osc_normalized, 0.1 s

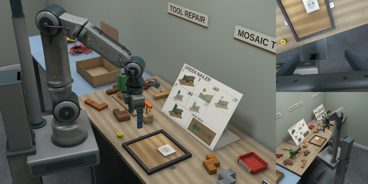R 320 -166 255, 0 0 -100, 0 -100 0, 110. Base. Camera -5 -1241 980, 26 84 -48, 95 -30 0

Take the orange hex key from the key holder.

[0.032, 0.059, -0.016, 0.000, 0.000, 0.007, -1.00, 0.000, 0.000, 0.000]
